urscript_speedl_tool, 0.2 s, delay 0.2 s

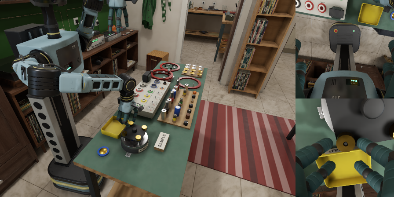R -84 578 652, 0 100 0, -53 0 -85, 31, tips 19 -23 131, 19 24 131, -19 22 131, -19 -22 131. L -129 171 852, 0 100 0, -19 0 -98, 112, tips 19 66 131, 19 -66 131, -19 -66 131, -19 66 131. Base. Camera 680, 2 56 83, 100 -3 0

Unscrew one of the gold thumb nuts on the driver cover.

speedl(in_tool([0.013, -0.038, -0.001, 0.00, -0.01, 2.19]), a=5) # right
rq_move(185) # right
set_thumb([0.000, 0.000, 0.000]) # right
set_index([0.000, 0.000, 0.000]) # right
set_middle([0.000, 0.000, 0.000]) # right
set_ring([0.000, 0.000, 0.000]) # right
speedl(in_tool([0.000, 0.000, 0.000, 0.00, 0.00, 0.00]), a=5) # left
rq_move(0) # left
set_thumb([0.000, 0.000, 0.000]) # left
set_index([0.000, 0.000, 0.000]) # left
set_middle([0.000, 0.000, 0.000]) # left
set_ring([0.000, 0.000, 0.000]) # left
set_base([0.000, 0.000, 0.00])
